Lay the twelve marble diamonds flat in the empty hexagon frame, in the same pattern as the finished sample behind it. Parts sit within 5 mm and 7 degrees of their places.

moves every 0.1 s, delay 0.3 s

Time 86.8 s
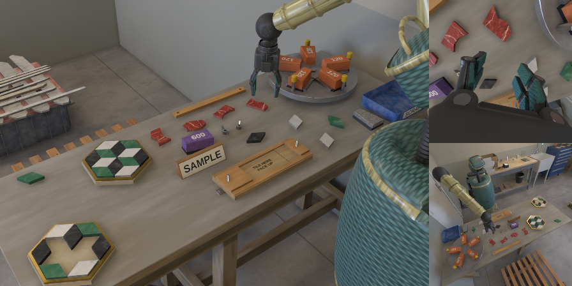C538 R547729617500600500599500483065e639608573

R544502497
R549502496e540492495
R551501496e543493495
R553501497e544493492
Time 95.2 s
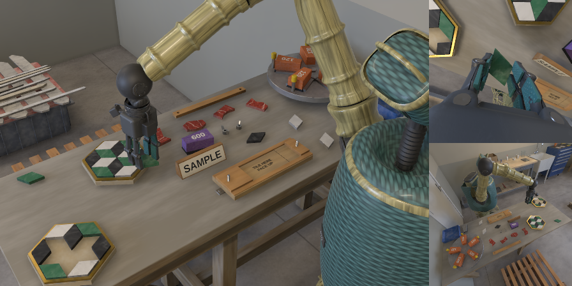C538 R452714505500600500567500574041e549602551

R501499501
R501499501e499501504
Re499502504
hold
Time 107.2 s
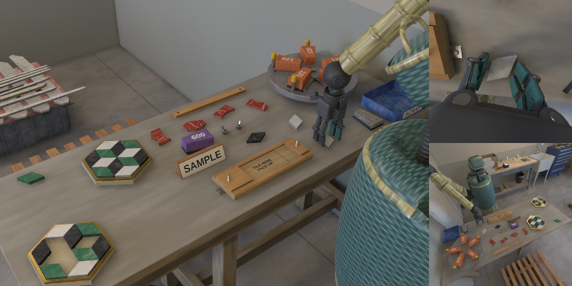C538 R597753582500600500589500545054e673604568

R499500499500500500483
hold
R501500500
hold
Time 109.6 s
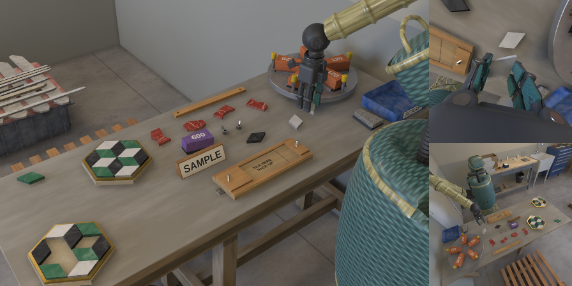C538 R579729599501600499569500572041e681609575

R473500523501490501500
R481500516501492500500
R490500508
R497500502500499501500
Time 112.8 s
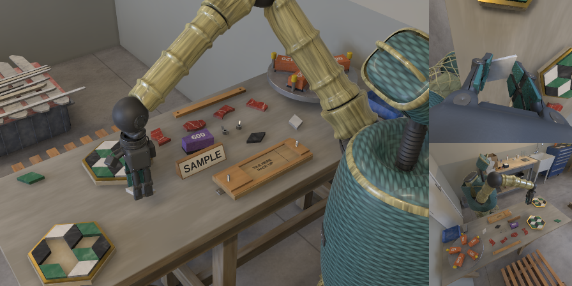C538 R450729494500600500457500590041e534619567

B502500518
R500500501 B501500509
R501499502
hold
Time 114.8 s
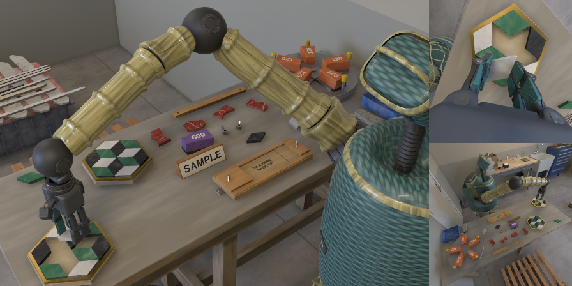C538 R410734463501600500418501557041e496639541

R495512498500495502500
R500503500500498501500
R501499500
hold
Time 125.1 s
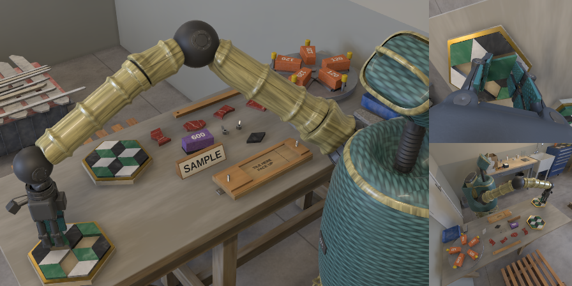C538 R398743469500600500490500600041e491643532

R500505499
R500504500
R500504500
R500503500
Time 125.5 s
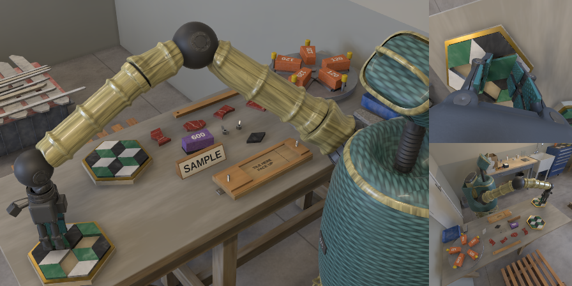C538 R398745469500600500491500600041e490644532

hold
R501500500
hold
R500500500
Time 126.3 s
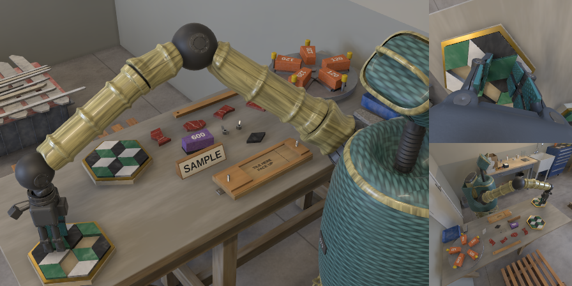C538 R398748469500600500491500600041e490645531

hold
R500498499
R501489500
R502479501
R509468507500502500500
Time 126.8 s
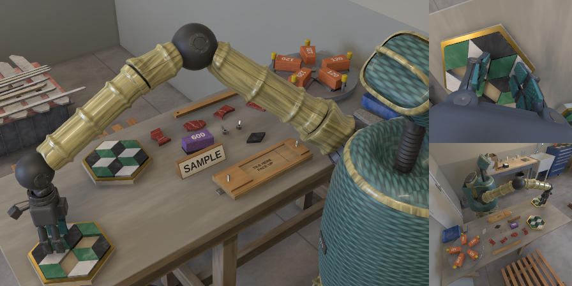C538 R398748469500600500491500600052e490645532

R517462515500504500513e520476519
R528467524500505500500e526473529
R536478531500506500500
R540489534500506500500
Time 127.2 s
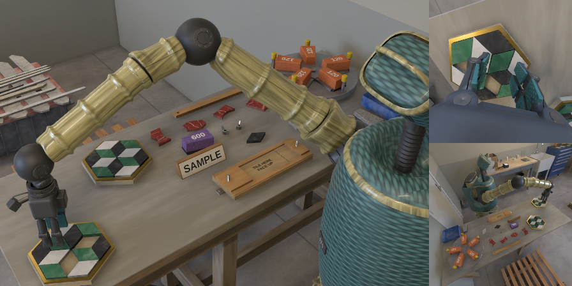C538 R400739470500600500492500600052e493640533

R541495536500506499500
R540499536500507499500e530483534
R538500533501507499500e529486532
R531500527501505499500e524489524
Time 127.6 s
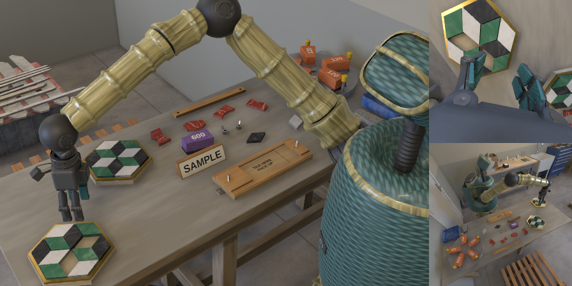C538 R415729482499600500501500600065e507628546

R523500519500504499500
R512501510
hold
hold
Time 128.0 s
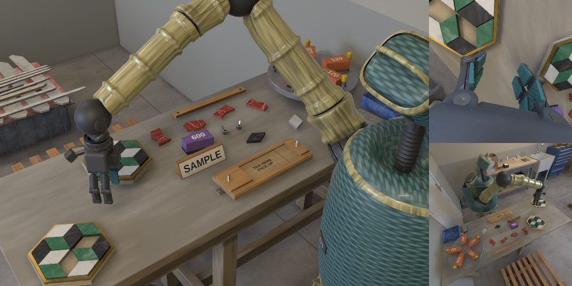C538 R431728496499600500510500600065e520621560

hold
hold
B499500495
B498500484
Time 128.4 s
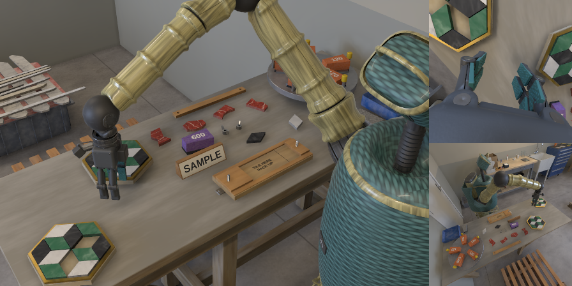C538 R434729499500600499512501599065e522620562

B497500472
R501499502 B495500461
B493500452
B492500443
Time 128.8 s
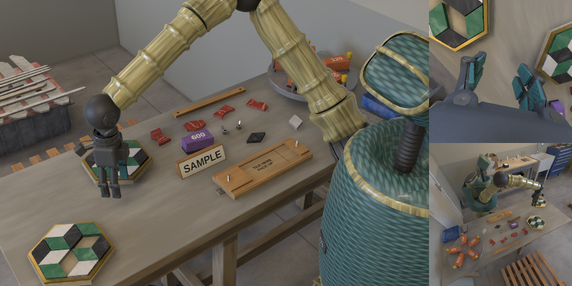C538 R436729504500600500515500599065e528620566

R501499500 B492501436
R501500501 B491501430
B490501426
B489501424
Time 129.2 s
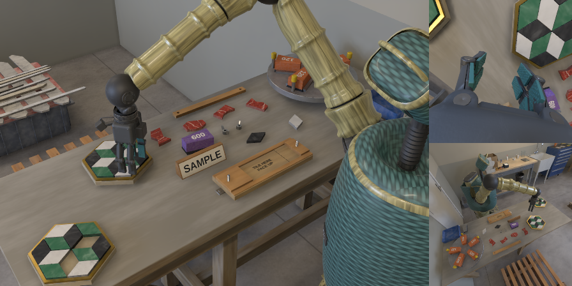C538 R445729528500600500528500596065e543620576

B489501424
B490501424
B491501427
B491501432
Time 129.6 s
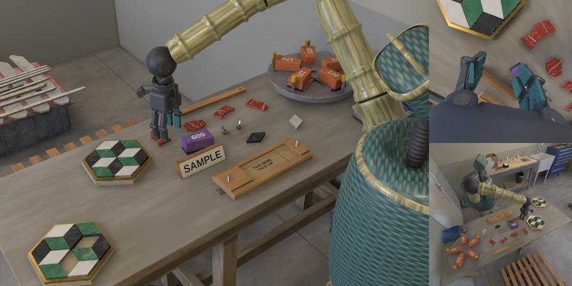C538 R469729566500600499549501587065e575620590

B491501439
B492501445
B494500455
R499500499 B496500465
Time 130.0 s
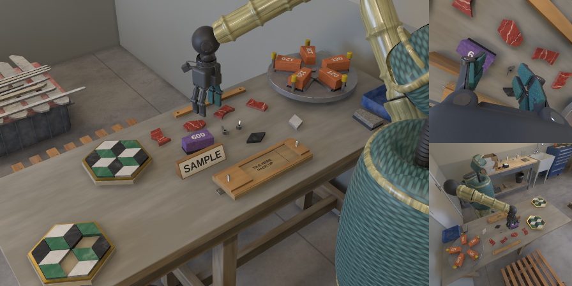C538 R501729596500600499567501574065e609620597

R498500499 B497500476
R498500499 B498500486
R498500498
R498500499
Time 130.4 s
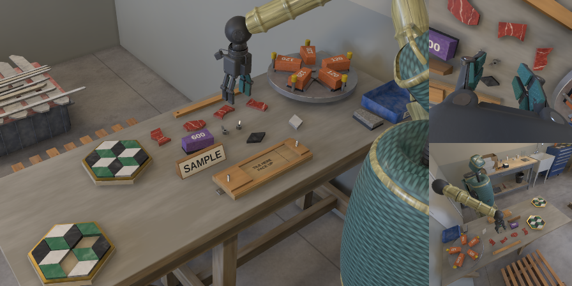C538 R524729611499600499577501564065e631620597

hold
hold
hold
R508503499500501500500
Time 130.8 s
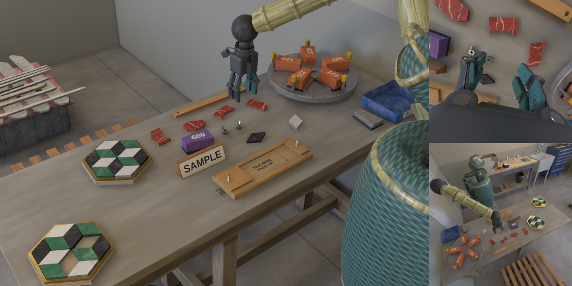C538 R527729613500600500578500562065e635620596

R518506499500503500500
R531508498500505500500
R539509497500506500500e531494499
R546507497500506500500e538494499
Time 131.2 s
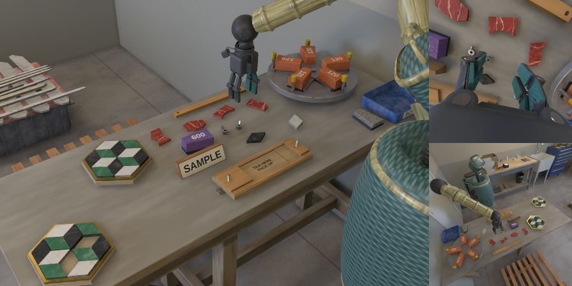C538 R528729613500600500579500562065e636620596

R550505498500505500500e542493496
R551503497500505499500e543493494
R549504497500506499500e541495494
R545510498500506499500e536497495
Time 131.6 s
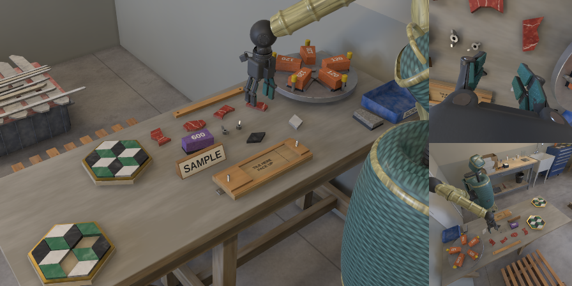C538 R548733612499600500584501554065e654616595

R540517498500506499500e527499496
R527520498500505499500e512501499
R513518499500503499500e500501501
R504511500e496500501
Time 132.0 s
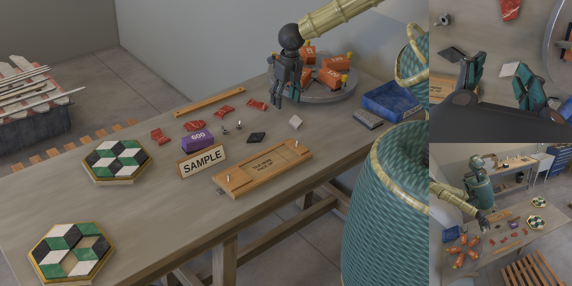C538 R566736611499600500588501548065e667615593

Re497500500
R500500499
hold
R499501499500500500489
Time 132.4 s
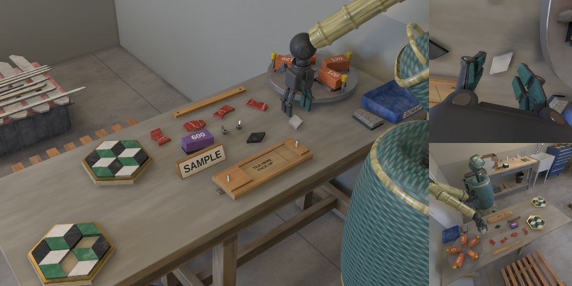C538 R574744610500600500590501543065e670615593

R501510497501499500500
R503519496501498500500e492504506
R502520497
R500518499
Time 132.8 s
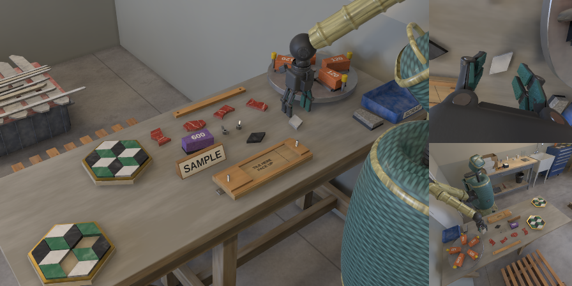C538 R574744610500600500590500544054e668615593

R500512499
R500505499
R500501500
hold
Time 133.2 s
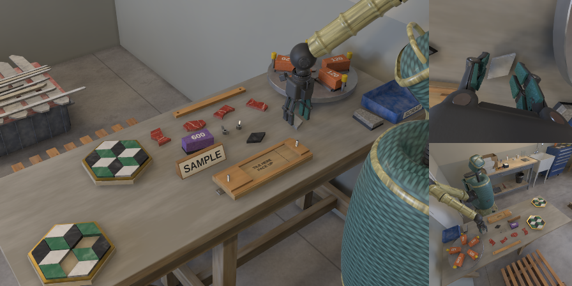C538 R575752609500600500589500545054e665617595

R500500500500500500483
hold
hold
hold
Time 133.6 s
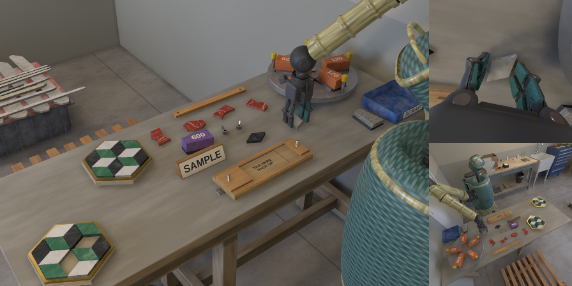C538 R575754609500600500589500545054e664617595

R499499499
R500492499
R500485500
R500488500
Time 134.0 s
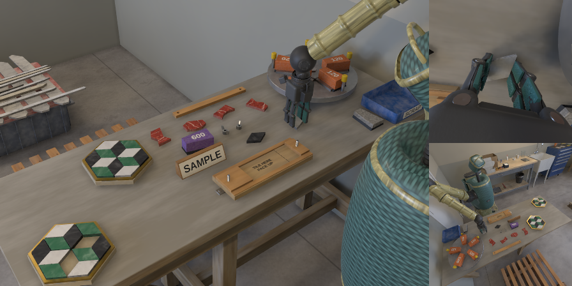C538 R575754609500600500589500545041e664617595

hold
R499500500
hold
R500497499
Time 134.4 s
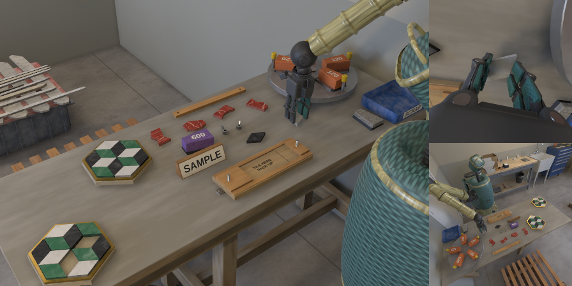C538 R575749609500600501589500545041e667616594

R500491499500503500500e505499498
R498483499500507500500e506495493
R492473498500510500500e503490487
R485466496500512500500e497487483
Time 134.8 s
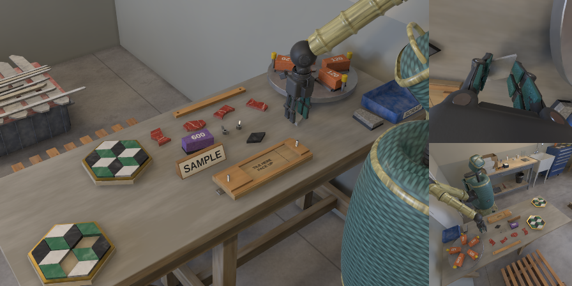C538 R575748609500600500590500543041e668615593

R474467494500513500500e484486483
R464473492500513500500e471487485
R456482491500513500500e461490487
R454489490500513500500e457493489
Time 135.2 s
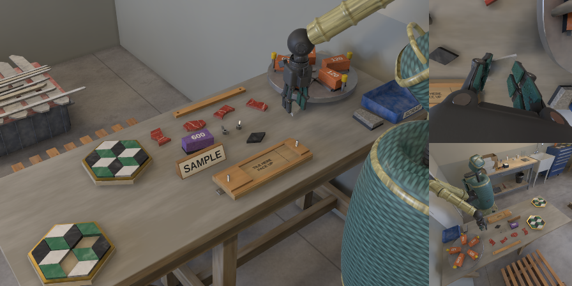C538 R568735607500600500596500527041e666610587

R453494489500513500500e454496489
R453498489500513501500
R452500490500513501500
R453500490500513501500
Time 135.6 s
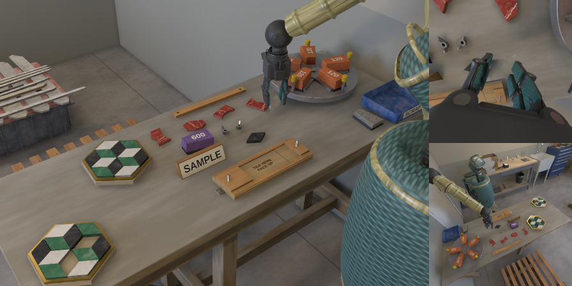C538 R551729604501600500600499510041e652607582

R455500490500513501500e458503489
R459500491500512501500e462505490
R467500494500510501500e470504490
R477501495500508501500e479503492
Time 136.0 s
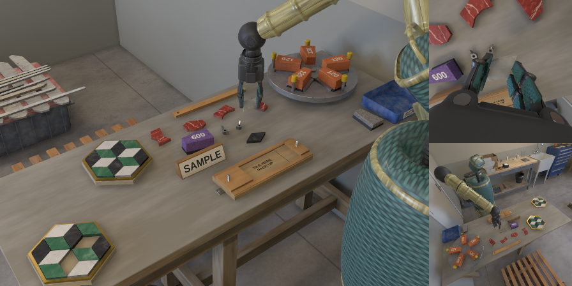C538 R530729600501600500599499489041e630606577

R489500497500505501500e490502496
R497499499e497501499
Re500500501
hold
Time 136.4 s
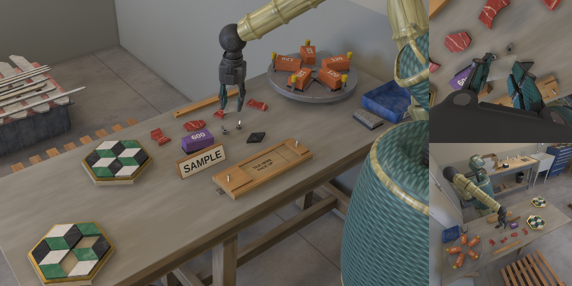C538 R517729597500600500597500475041e617608573

hold
hold
R501500501
hold
R501500500
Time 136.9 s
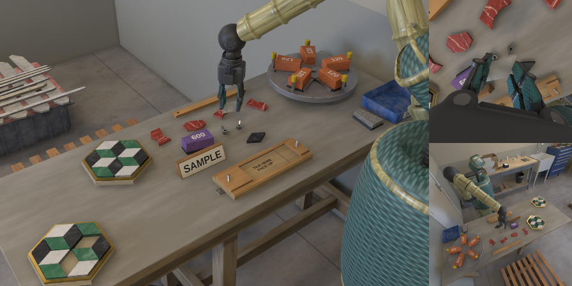C538 R517729597500600500597500475041e616608572

hold
hold
hold
B500500503
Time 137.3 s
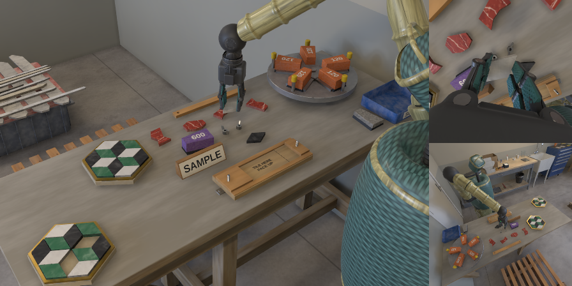C538 R517729598500600500597500475041e616608573

B500500512
B500500526
R498500499501500499500 B500500540
R498500498 B500500552
B500500561
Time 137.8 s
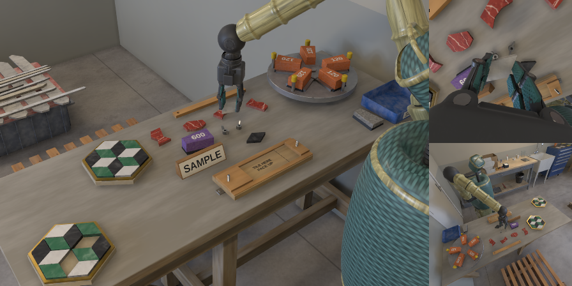C538 R515729596499600500597501476041e615608572

B500500568
R499500499 B500500572
B500500573
R500499499 B500500573
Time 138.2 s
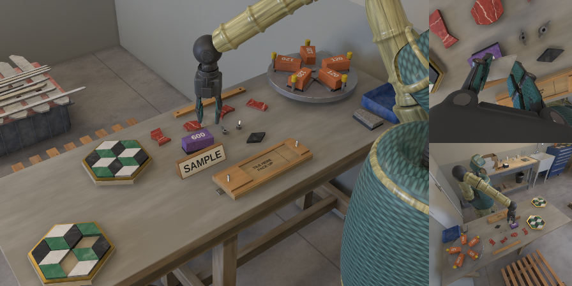C538 R495729576500600500600500491041e597608567

B500500568
B500500561
B500500551
B500500540
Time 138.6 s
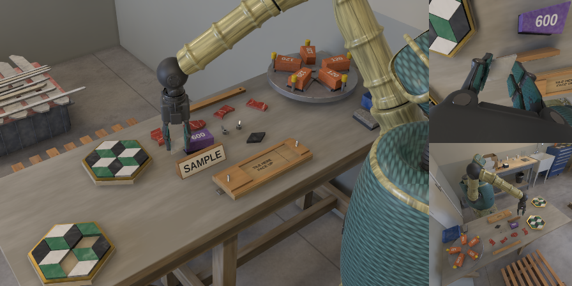C538 R472729543500600501599500513041e573608556

R501500501 B500500527
R501500502 B500500513
R501499503
hold
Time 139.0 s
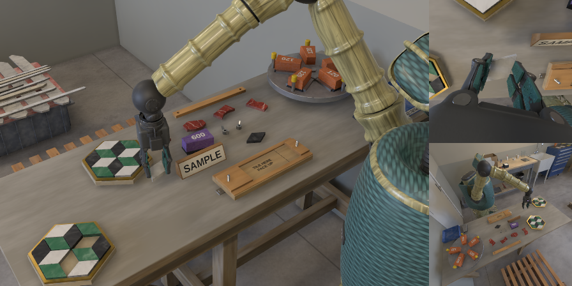C538 R460729516500600501596500529041e558608545

hold
hold
R494502493500504500500
R487505486500508500500
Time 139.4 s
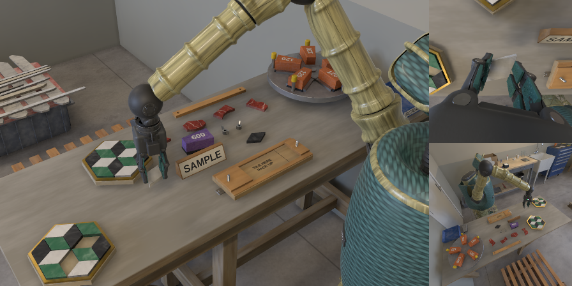C538 R459729513500600500595500531041e556608544

R478507477500512500500
R471508470500515500500
R467507466500516501500e473514465
R465506464500515501500e473517466
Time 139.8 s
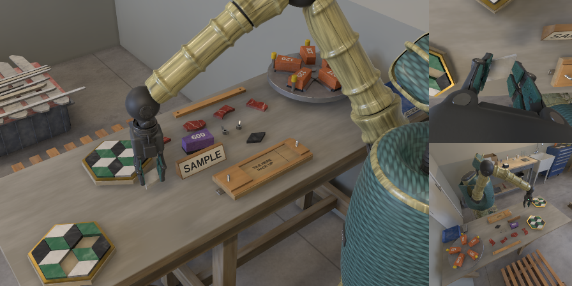C538 R456730510500600500597500525041e553609540

R465503464500515500500e474518464
R465501463500516501500e476519463
R465502462500516501500
R465504462500515501500
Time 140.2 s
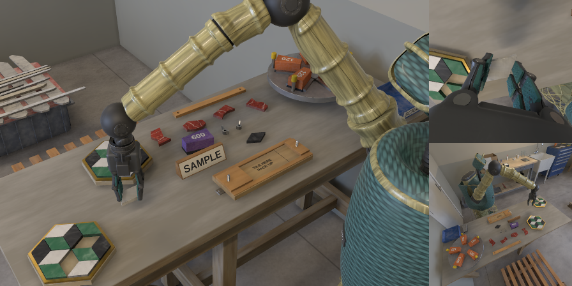C538 R442733496500600500600500502041e541615525

R467510466500515501500
R471516470500515501500
R480519480499513501500
R490519491499510501500
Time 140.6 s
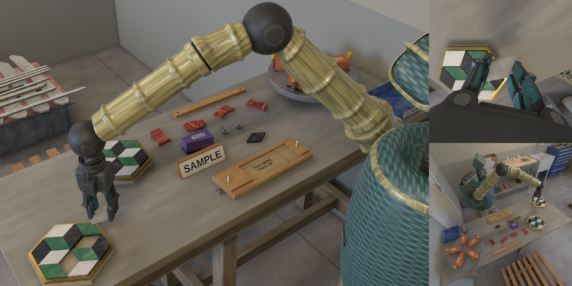C538 R426734480501600501598499478041e530625509

R497511498500506501500
hold
hold
hold
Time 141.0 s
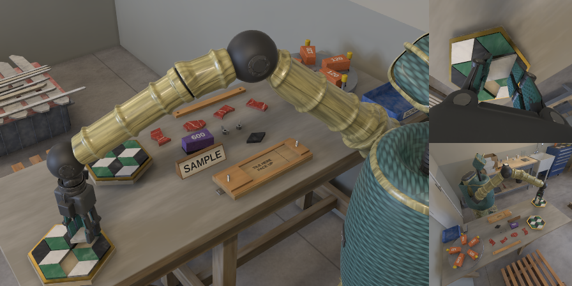C538 R417742471500600500591500460041e522635499

R501503501e498501505
R502506501e498502506
R501507501e498502502
R501505500e498502500
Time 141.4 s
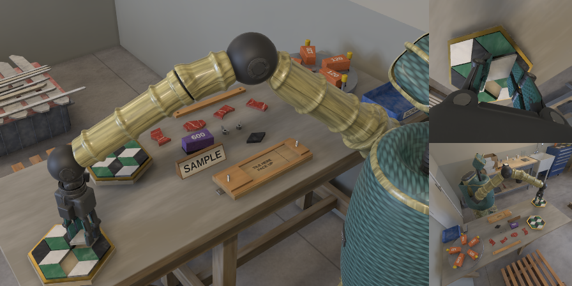C538 R417743471500600500591500458041e522635498

R501504500e498502500
R500504500e499502500
R500503500e499501500
Re499501500
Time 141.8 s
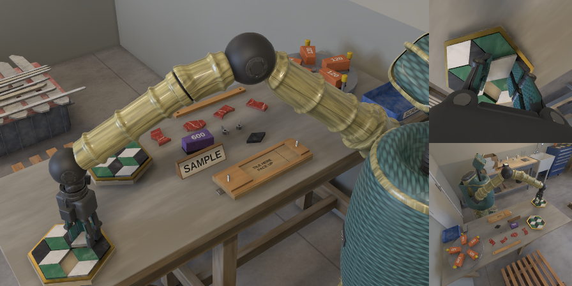C538 R417746471500600500591500458041e521636499

hold
hold
hold
R500500500
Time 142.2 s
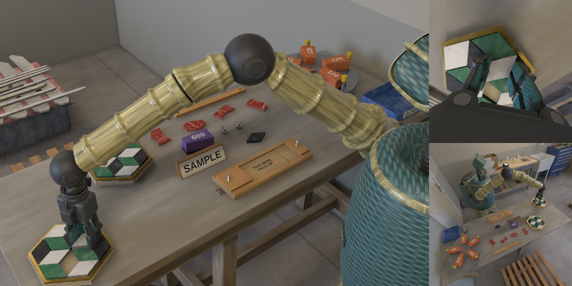C538 R417747471500600500591500458041e521637499

R500500499500499500500
R500500498
hold
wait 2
R500500500500500500510
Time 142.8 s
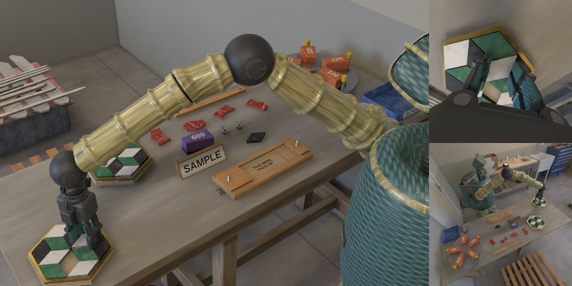C538 R417747471500600500591500459041e521637499

hold
hold
hold
R500494500
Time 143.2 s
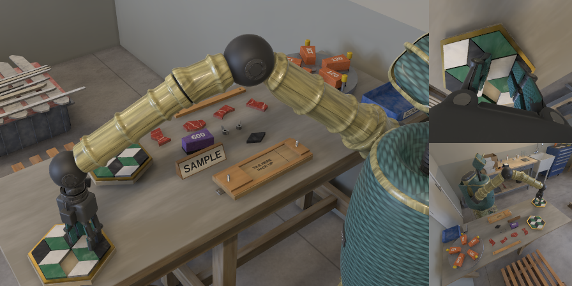C538 R417747470500600500591500459051e521637499

R500485500
R505475504
R513466512500498500500
R522466521500496500513
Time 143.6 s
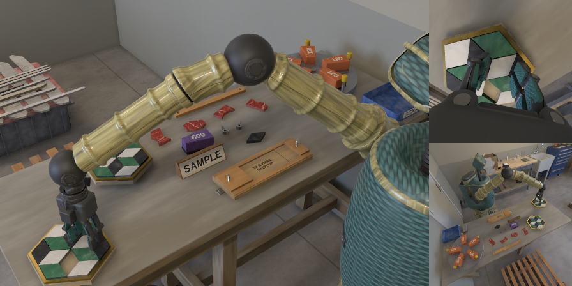C538 R417746471500600500591500459052e521637499

R530473529500495500500
R535484533500494499500
R537491536500494499500e527472531
R538496537500495499500e527475533
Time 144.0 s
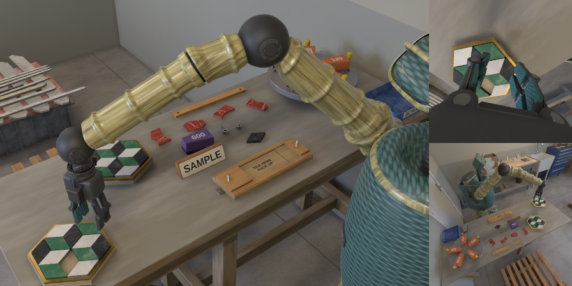C538 R424733477499600500593501463056e529627503

R539498538500495499500
R538500537500494499500
R537500536500495500500
R532500531500495499500e524486525
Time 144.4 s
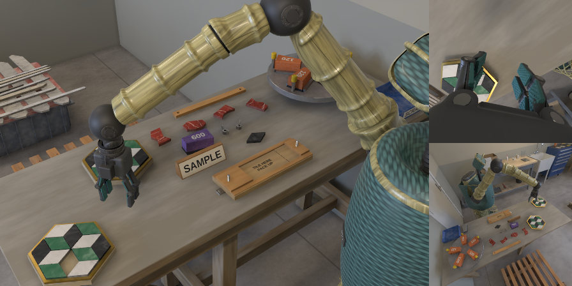C538 R441729492500600500596500471065e541614515

R525499523501496499500e517491520
R515500514501498499500e510494512
Re504498504
hold
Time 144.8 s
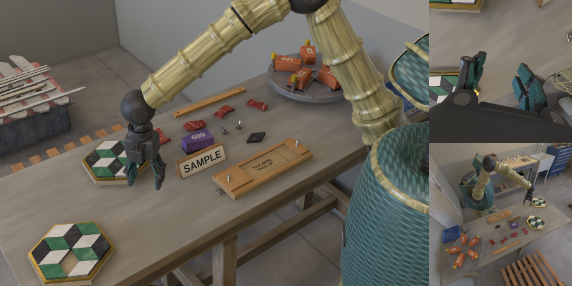C538 R456729507500600499598500478065e553606527

hold
hold
B500500496
B500500484
